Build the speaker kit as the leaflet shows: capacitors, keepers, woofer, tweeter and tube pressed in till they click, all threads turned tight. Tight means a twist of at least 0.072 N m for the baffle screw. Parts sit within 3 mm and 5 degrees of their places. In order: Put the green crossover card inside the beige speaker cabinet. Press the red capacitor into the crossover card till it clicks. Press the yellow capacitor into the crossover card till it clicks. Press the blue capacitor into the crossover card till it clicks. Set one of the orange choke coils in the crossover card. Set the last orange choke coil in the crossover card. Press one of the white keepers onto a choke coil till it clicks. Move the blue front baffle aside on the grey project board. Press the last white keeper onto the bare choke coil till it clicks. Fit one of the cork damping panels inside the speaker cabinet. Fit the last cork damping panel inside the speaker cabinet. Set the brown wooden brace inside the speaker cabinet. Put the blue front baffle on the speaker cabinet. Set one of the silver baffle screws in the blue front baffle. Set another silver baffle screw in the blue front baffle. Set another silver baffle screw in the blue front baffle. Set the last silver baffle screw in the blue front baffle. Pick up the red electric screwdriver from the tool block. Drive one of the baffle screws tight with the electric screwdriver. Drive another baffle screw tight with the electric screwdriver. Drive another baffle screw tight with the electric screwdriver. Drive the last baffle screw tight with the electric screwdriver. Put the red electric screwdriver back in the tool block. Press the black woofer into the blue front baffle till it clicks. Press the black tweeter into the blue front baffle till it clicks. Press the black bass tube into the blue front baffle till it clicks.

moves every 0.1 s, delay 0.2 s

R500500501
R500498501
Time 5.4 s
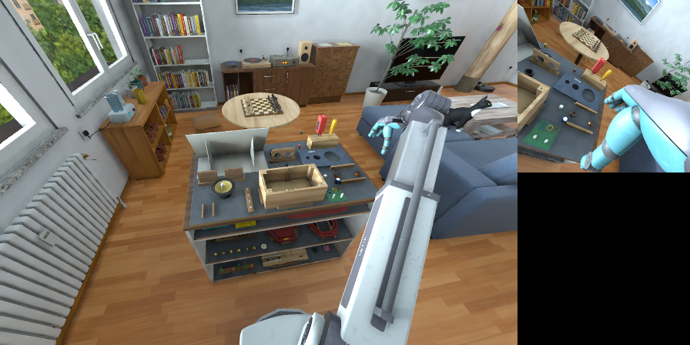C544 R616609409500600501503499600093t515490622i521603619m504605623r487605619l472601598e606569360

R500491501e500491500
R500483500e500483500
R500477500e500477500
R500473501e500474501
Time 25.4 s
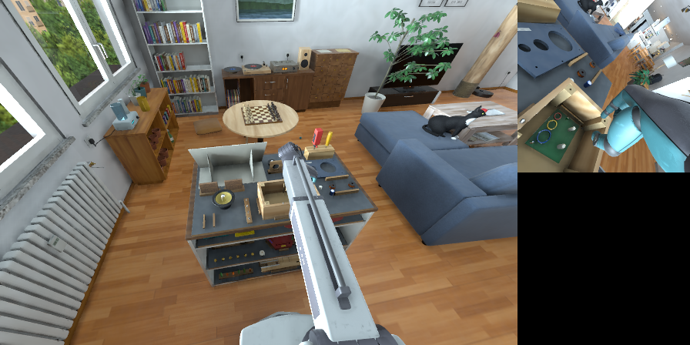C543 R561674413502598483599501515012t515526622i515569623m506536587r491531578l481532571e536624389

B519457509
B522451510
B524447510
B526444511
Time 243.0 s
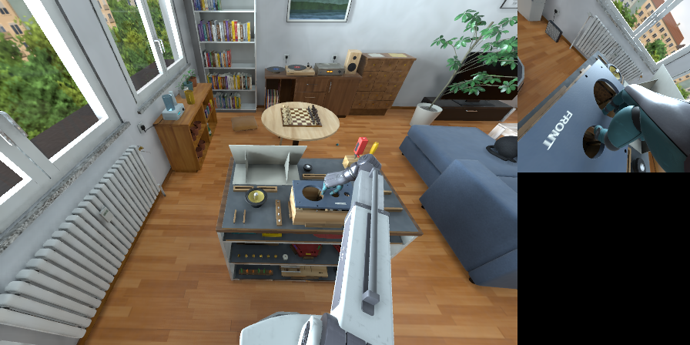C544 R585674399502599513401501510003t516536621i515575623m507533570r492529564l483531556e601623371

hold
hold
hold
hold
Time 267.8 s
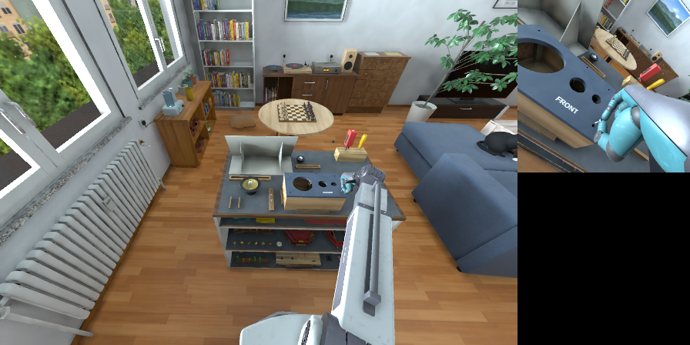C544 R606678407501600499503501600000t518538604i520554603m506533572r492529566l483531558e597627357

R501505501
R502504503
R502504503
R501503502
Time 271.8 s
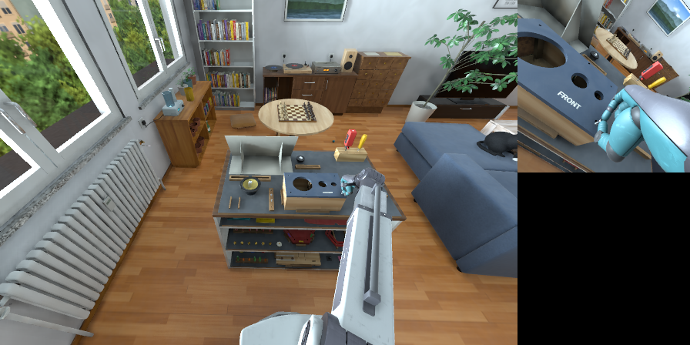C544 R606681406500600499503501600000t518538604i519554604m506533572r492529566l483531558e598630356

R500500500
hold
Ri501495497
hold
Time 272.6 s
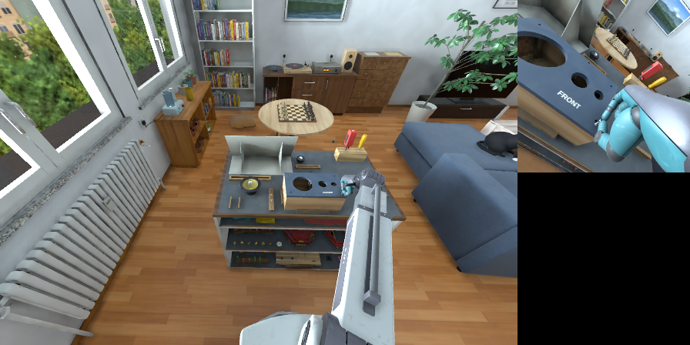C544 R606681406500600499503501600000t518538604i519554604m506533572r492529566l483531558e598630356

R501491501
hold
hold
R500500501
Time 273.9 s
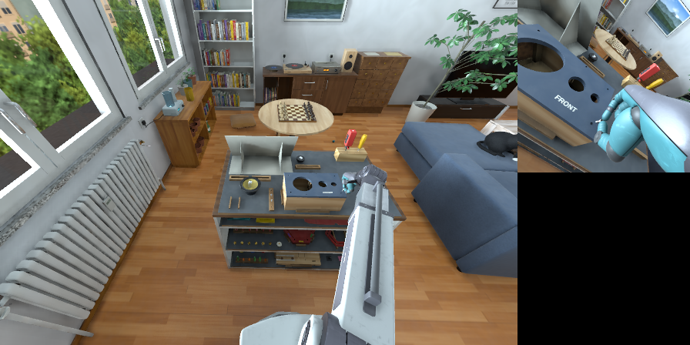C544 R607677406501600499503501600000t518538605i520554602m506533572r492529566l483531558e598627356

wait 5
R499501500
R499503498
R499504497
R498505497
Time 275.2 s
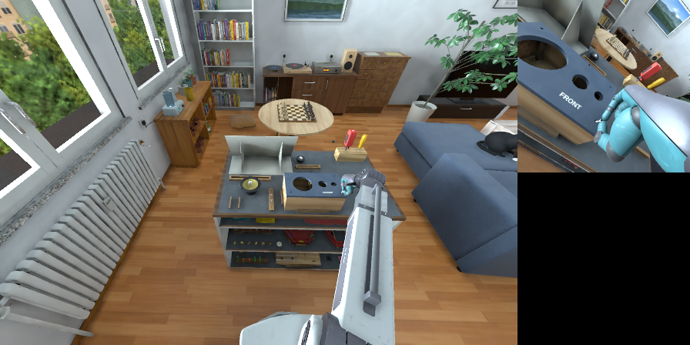C544 R606680405501600499503501600000t518538605i520554602m506533572r492529566l483531558e597628355

R501504502
R501503502
R501503502
R501503502
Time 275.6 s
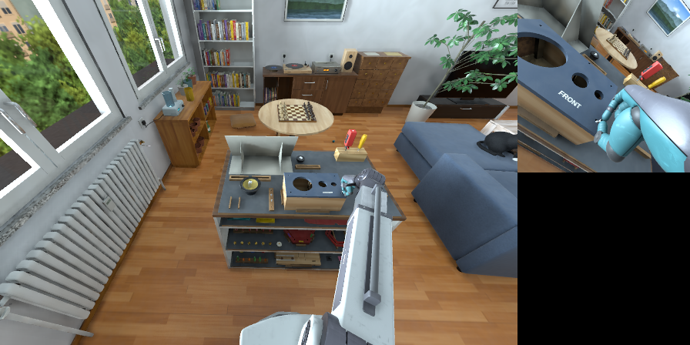C544 R606681405500600499503501600000t518538605i520554602m506533572r492529566l483531558e598630355

R500503501t500505497i501497499
R500500500
hold
hold
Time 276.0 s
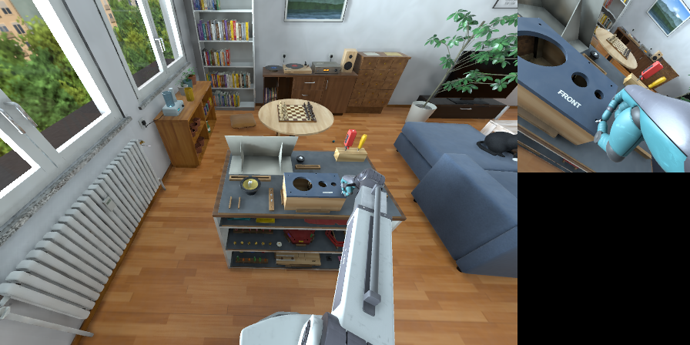C544 R607682406500600499503501600000t518538605i520554602m506533572r492529566l483531558e598630356

hold
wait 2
R500497501
R500493501
R500490501
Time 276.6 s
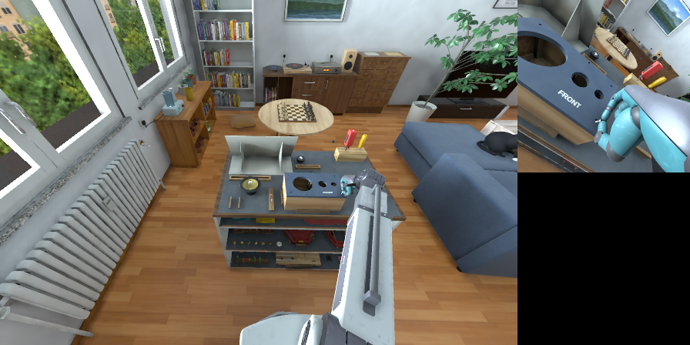C544 R607682405500600499503501600000t517538605i520554603m506533572r492529566l483531558e598630355

R500491500
R500494500
hold
hold
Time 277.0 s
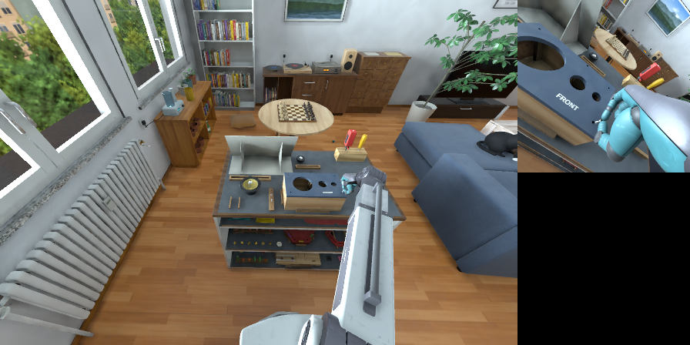C544 R606678405501600499503501600000t517538605i520554603m506533572r492529566l483531558e598627355

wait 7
R500501501
R499504501
R498505501
R498505502
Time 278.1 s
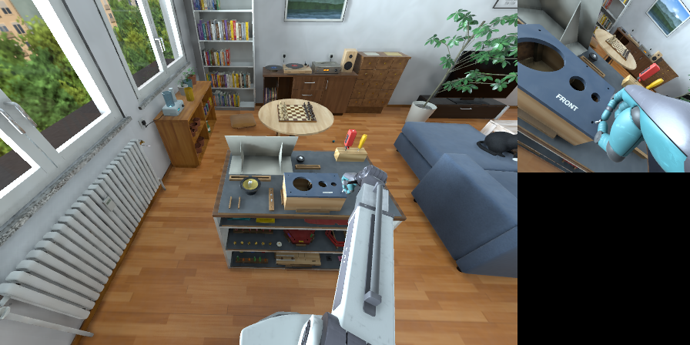C544 R606678405501600499503501600000t517538605i520554603m506533572r492529566l483531558e598627355

R500505503
R501504503
R502504503
R501504502
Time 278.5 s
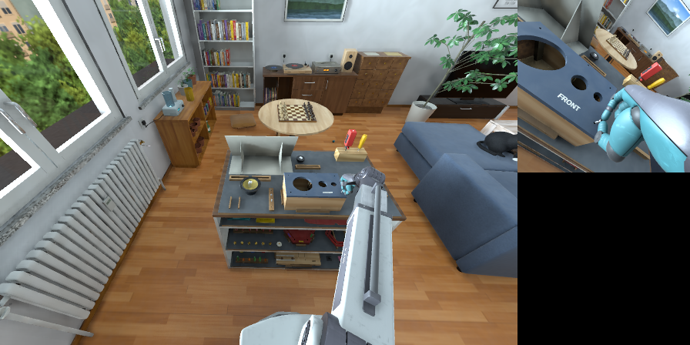C544 R606680406501600499503501600000t517538605i520554603m506533572r492529566l483531558e597629356

R501503502
R501502502
R501503501
R500503500
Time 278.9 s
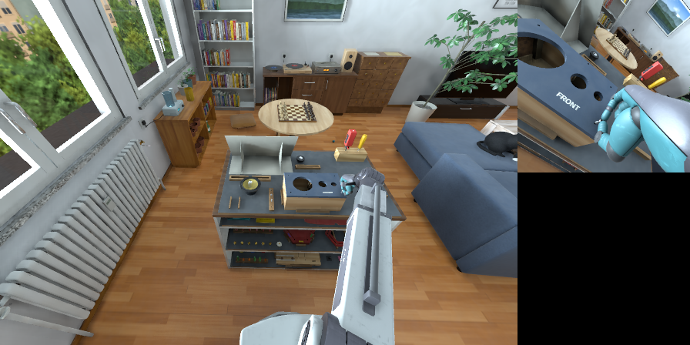C544 R606681407500600499503501600000t517538605i520554603m506533572r492529566l483531558e598630357

R499504501
R499504501
R500505501
R500505501
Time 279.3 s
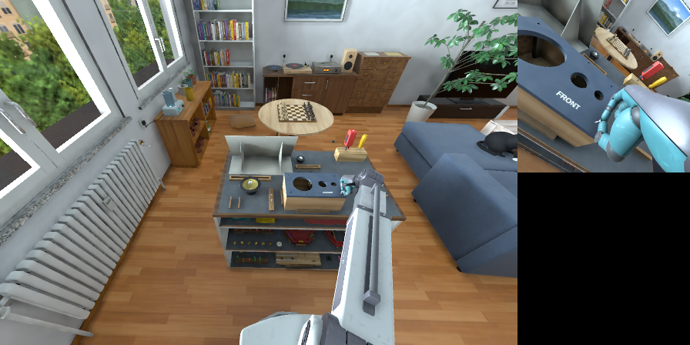C544 R606683407500600499503501600000t517538605i520554603m506533572r492529566l483531558e598631357

R499505501
R499504501
R500504500
R500500501t501504498i500495497
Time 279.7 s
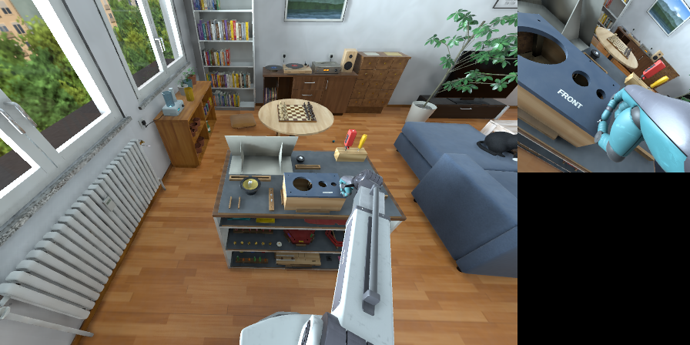C544 R606685407500600499503501600000t517538604i520554603m506533572r492529566l483531558e598633357

hold
hold
R500500500
hold
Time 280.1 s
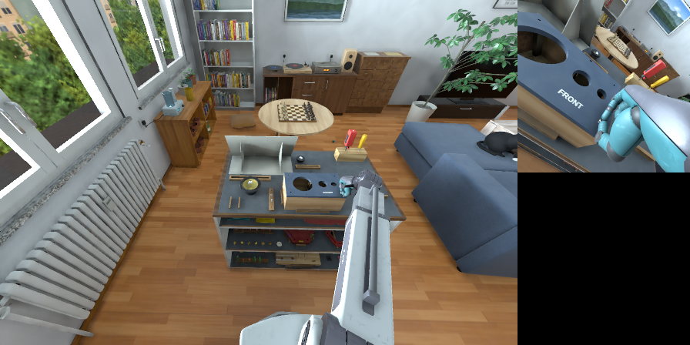C544 R606685407500600499503501600000t517538604i519554603m506533572r492529566l483531558e598633357

hold
Rt501503498i501496497
R500499500t500501499i500498499r500500499
Rt500499500i500501500r500500501l500500501
R500498500r499500500l500500499
Ri500501500r500500499l501500500
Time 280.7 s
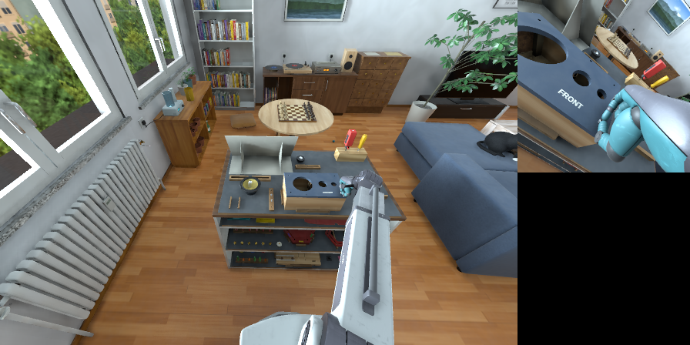C544 R606685407500600499503501600000t517538604i519554604m506533572r492529566l483531558e598633357

R500499501t500497500i499504501m500501503r500500503l500500502
Rt500494500i499507501r500501507l500500508
Rt500491501i498509501m500500508l499501506
Rt500494501i499506501m500501506r499501506l500500503
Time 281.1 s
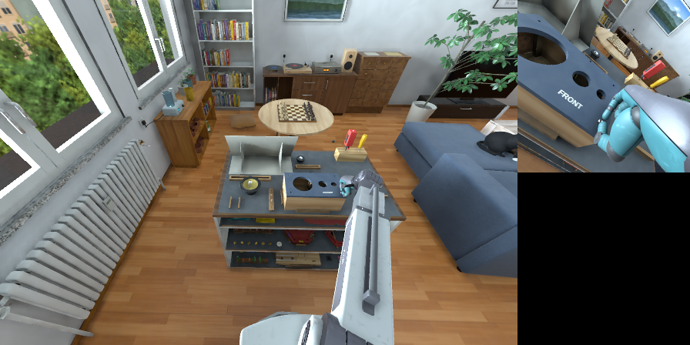C544 R606684407501600499503501600000t517536604i519557604m507534574r492529568l483531560e598632357

Rt500499500l500500505
R500497501i500501500m500501503r499501504l500501506
R498484501m500501503
R493471501m500501503
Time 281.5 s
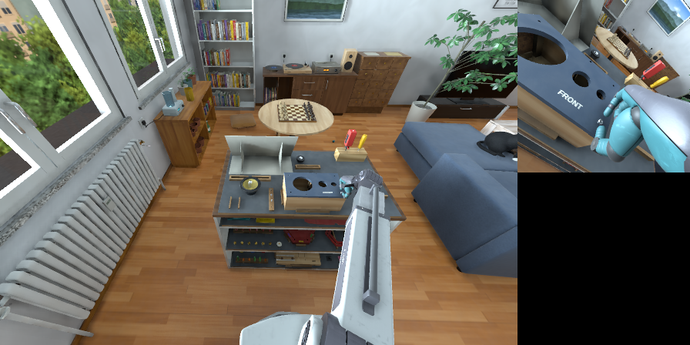C544 R606684407500600499503501600005t517530605i518564605m507535580r491530575l482531567e598632357

R477472503m500501503
R460480505m500501503
R449493506
R446503506m500501502
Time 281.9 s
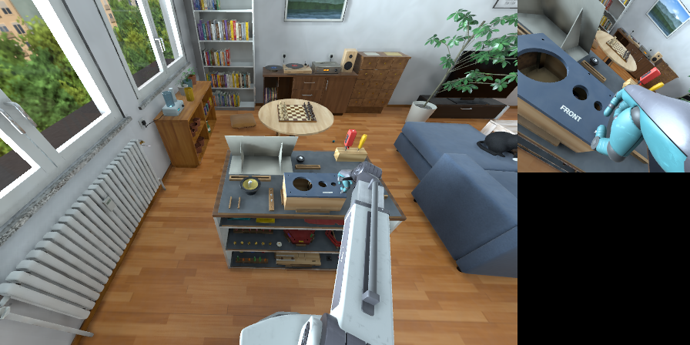C544 R599674408501600499503501600005t517531604i518565605m507535584r491531578l482532570e593624357

R445508507
R445508506
R445508506
R445508506
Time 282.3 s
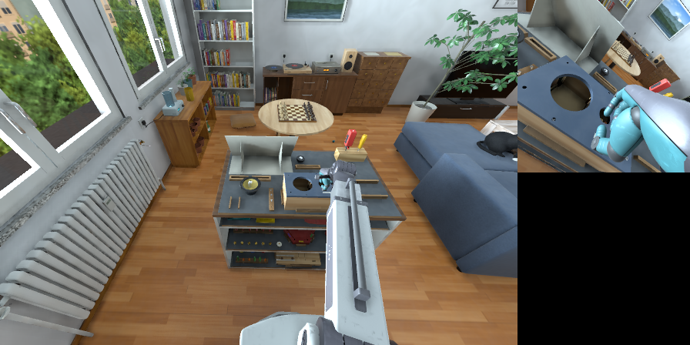C544 R575675410501600499503501600005t517531604i518565605m507536586r491531578l482532570e575624358

R446508506
R445508506
R445508507
R446508507
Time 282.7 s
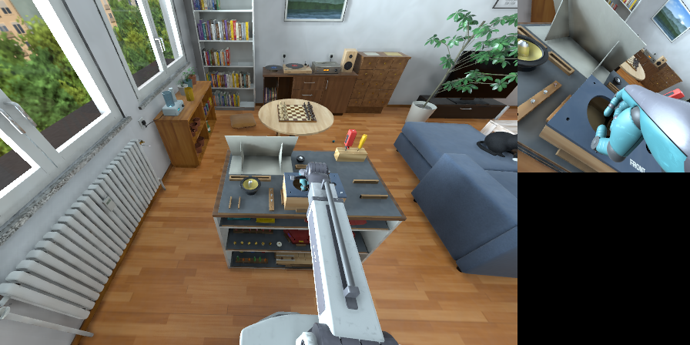C544 R552678412501600499503501600005t517531604i518565605m507536586r491531578l482532570e555627359

R448511506
R453516505
R465525504
R479533502
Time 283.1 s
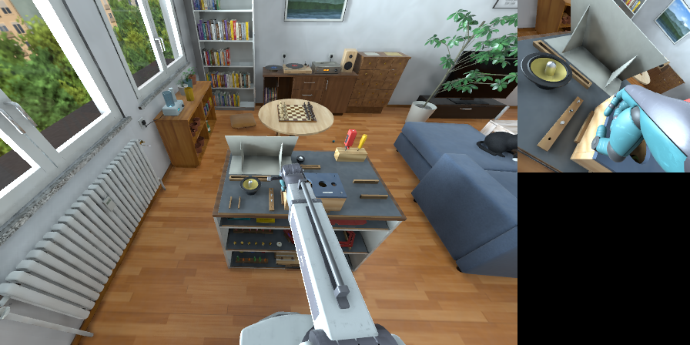C544 R528682414501600499503501600005t517531604i518565605m507536586r491531578l482532570e536630362

R491537501
R498537500
R501533500
R501527500
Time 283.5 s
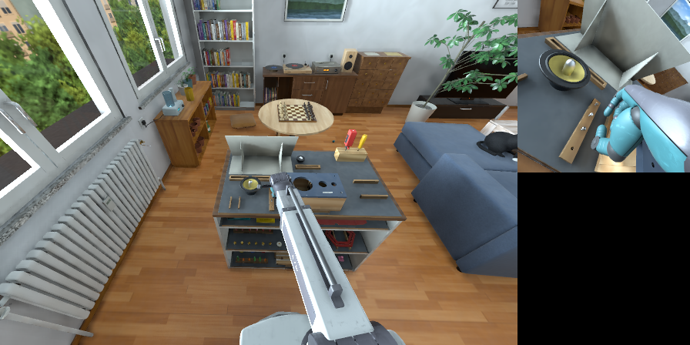C544 R520697415500600499503501600005t517531604i518565605m507536586r491531578l482532570e527641363

R501515500
R501505500
hold
hold
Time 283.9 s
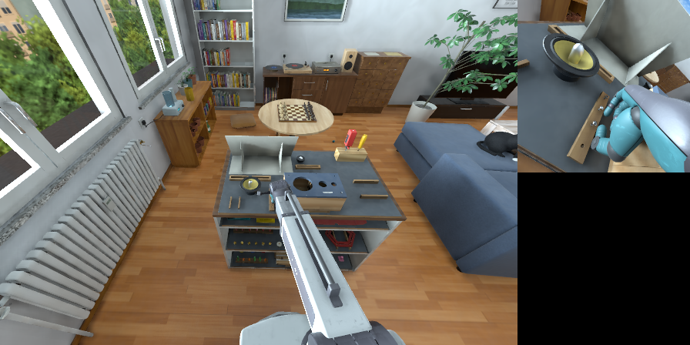C544 R520706415500600499503501600005t517531604i518565605m507536586r491531578l482532570e527650363

R501500501
hold
R502500501
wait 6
R500506500
R498512500501500499500
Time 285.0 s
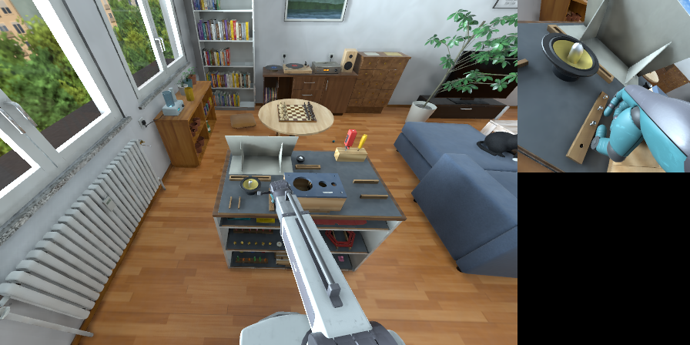C544 R520706415500600499503501600005t517531604i518565605m507536586r491531578l482532570e527650364

R498514500
R498512500501499500500
R499507500
hold
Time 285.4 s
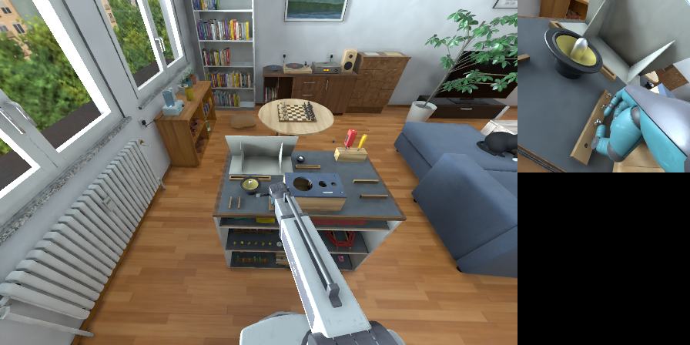C544 R519710415501600500503500600005t517531604i518565605m507536586r491531578l482532570e526654363

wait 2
Rt500503500i500497500
Rt500505500i500495499
hold
Ri501495499
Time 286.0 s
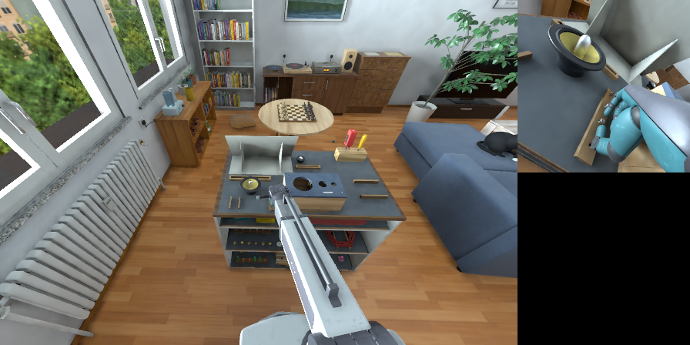C544 R519712415501600500502500600004t517531604i518564605m507536586r491531578l482532570e526655363

Ri501495499
Rt501502500i501495499
Rt500503500i500495499
Rt500503500i500496499
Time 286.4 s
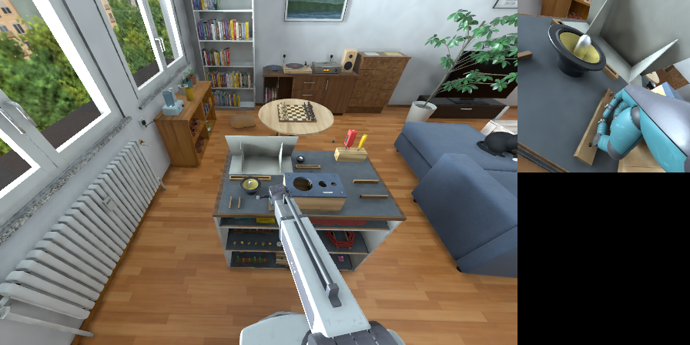C544 R519712415501600500502500600000t517536604i519558604m507536586r491531578l482532570e526655363

Ri500499500
Rt500501498i500498498m500499499r500500499
Rt501503497i501496497m500498496r501499496l501499497
Rt501501498i501498498
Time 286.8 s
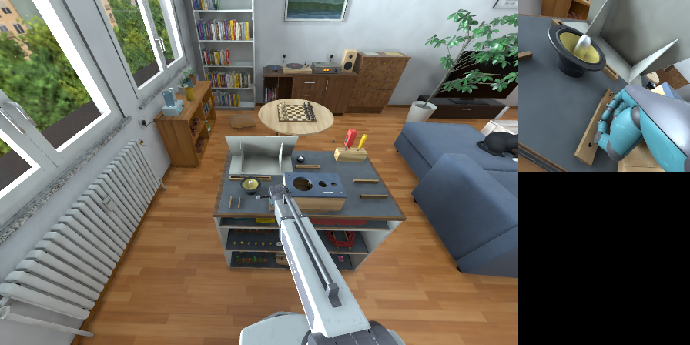C544 R519712415501600500502500600000t517538605i519554603m507536586r491531578l482532570e526655363

Rt500502499i500497499m500498496r500499496l501499496
Rm500499496r500499496l501500497
Rr500499496
Rm500500497
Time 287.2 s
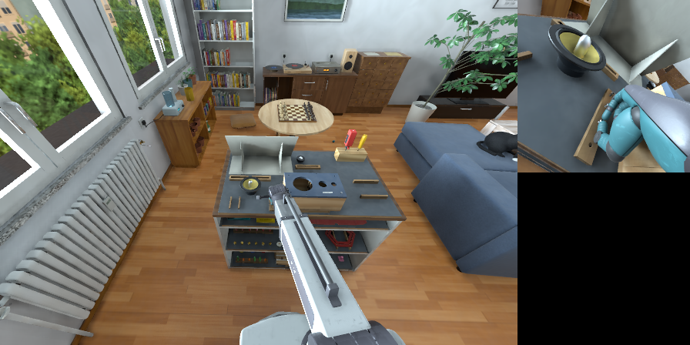C544 R519712415501600500502500600000t518538604i520554603m507534582r492530575l482531566e526655363

hold
R501496501
R501488501
R501480501
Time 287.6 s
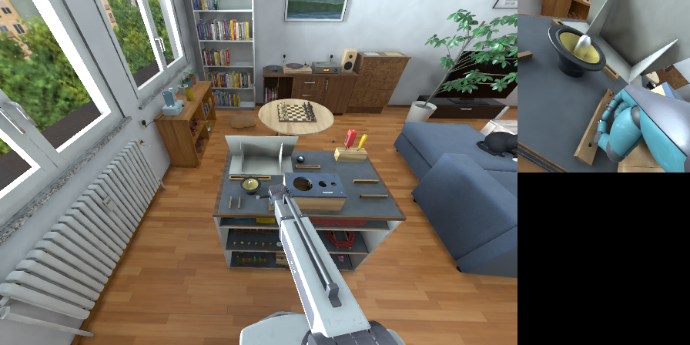C544 R519712415501600500502500600000t518537605i520554603m507534579r492529572l483531564e526655363

R501474501
R500466501
R500456501
R503450502
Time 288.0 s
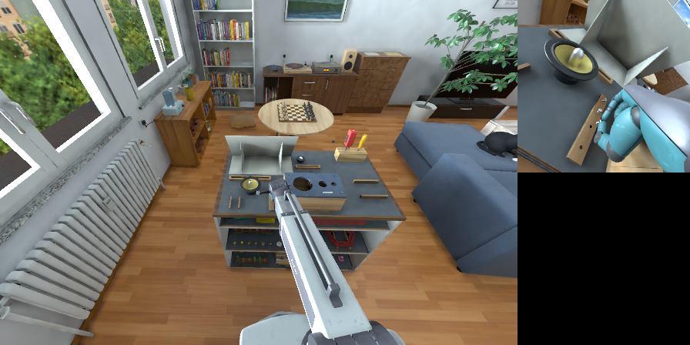C544 R519702415501600500502500600000t518537605i520554603m507534578r492529572l483531564e526649363

R507448503t500503497i501497498r500500497l501500500
R516453505t500504497m500499498l501500499
R529461508m500499497r500500497l501500498
R542473512499501500500i500496497m500499497r500500496l501500498
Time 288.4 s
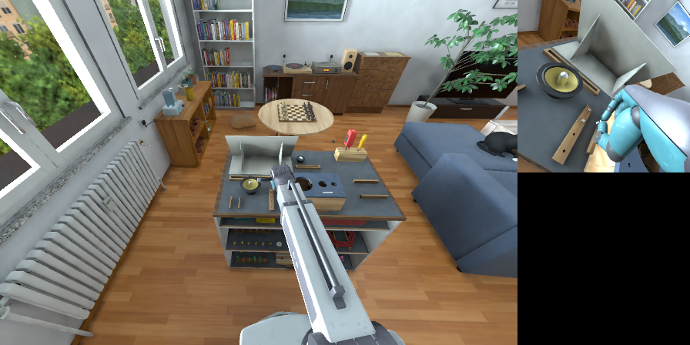C544 R520683416501600501502499600000t518537605i520554603m507534578r492529572l483531563e527632363

R549486514m500499497l501500498
R552495514r500500496
R553499513m500500498
R553500513
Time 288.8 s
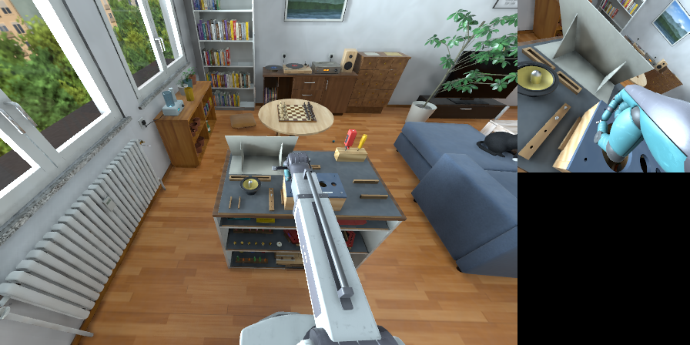C544 R539671421501600500502500600000t518538605i520554603m507533575r492529568l483531560e540621367

R553500514
R552500514500500500500
R552500514
R553500513
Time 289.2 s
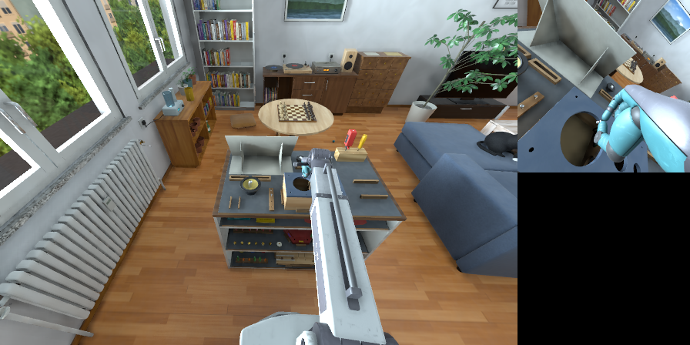C544 R561670426501600500502500600000t518538605i520554603m507533573r492529567l483531559e559621373

R553500513
R552500513
R552501514
R550502513500501500500
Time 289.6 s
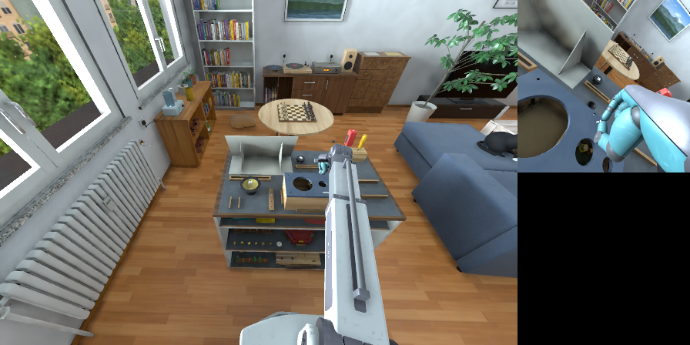C544 R584670432500600499502501600000t518538605i520554603m507533573r492529567l483531559e578621379

R546505512
R534511509
R519517505500500499500
R507515502
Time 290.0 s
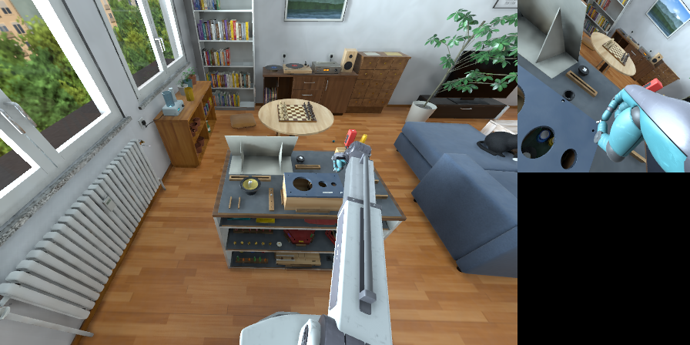C544 R602671437500600499503501600000t518538605i520554603m507533573r492529567l483531559e596622386

R501507500
hold
hold
hold
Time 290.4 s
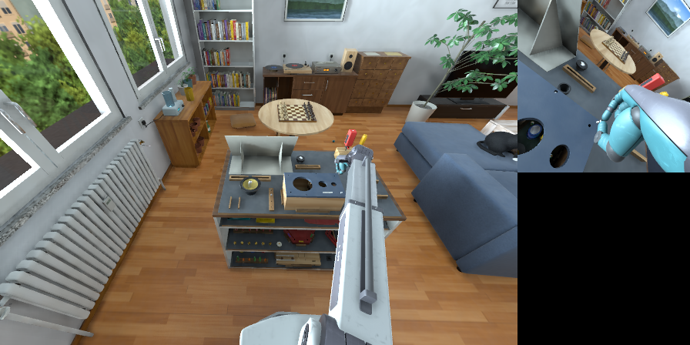C544 R607677438501600499503501600000t518538605i520554603m507533573r492529567l483531559e601626387

hold
hold
R499500500
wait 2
Rt500505496i500497498r499500497
hold
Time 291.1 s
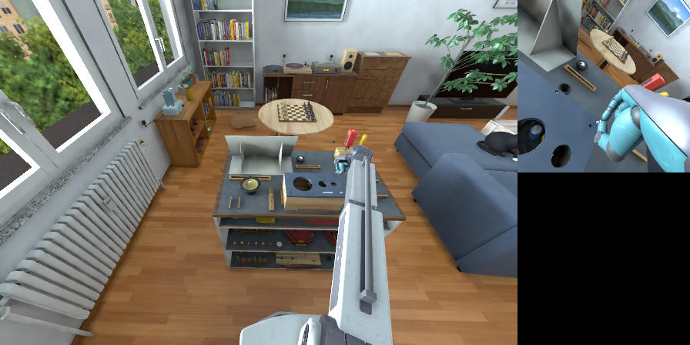C544 R607677438501600499503501600000t518538605i520554603m507533573r492529567l483531559e600626387

hold
hold
hold
hold
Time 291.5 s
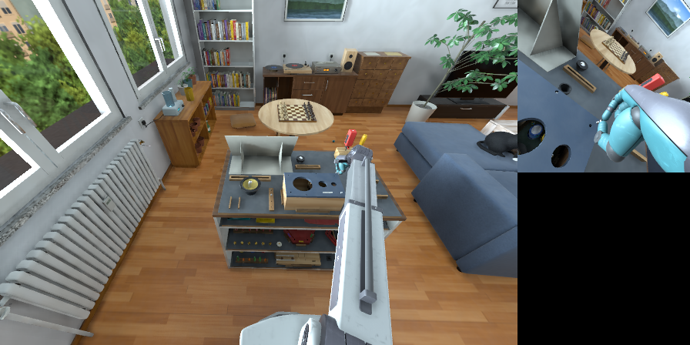C544 R607677438501600499503501600000t518538604i520554603m507533573r492529566l483531559e600626387

hold
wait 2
R499501500
R498502499
R498504497
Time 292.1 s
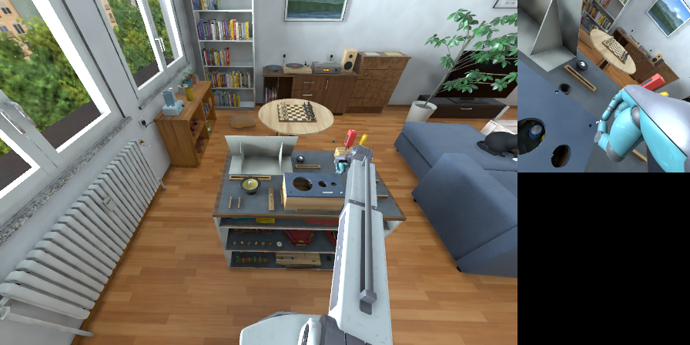C544 R607677438501600499503501600000t518538604i520554603m507533573r492529566l483531559e600626387

R498504497
R498504497
R497504498
R499505499
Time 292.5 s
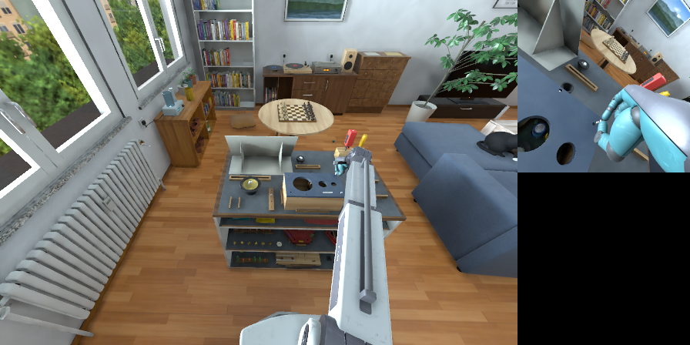C544 R606678437501600499503501600000t518538604i520554603m507533573r492529566l483531559e599627386

R501505501
R502504502
R502503503
R501503502
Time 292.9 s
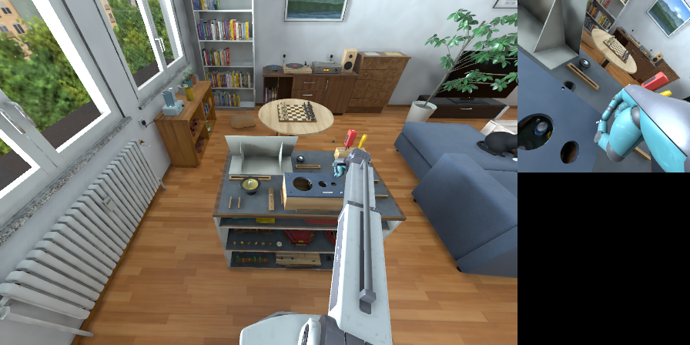C544 R606680436501600499503501600000t518538604i519554603m507533573r492529566l483531559e599629385

R501503501
R501502501
R500502501
R500503501
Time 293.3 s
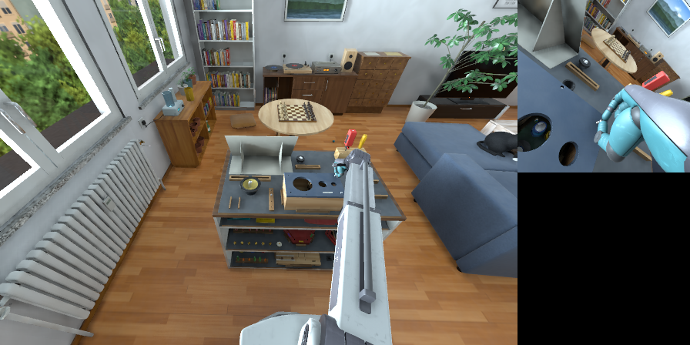C544 R606681437501600499503501600000t518538604i519554603m507533573r492529566l483531559e599630386

R500504501
R500505502
R500505502
R500505502
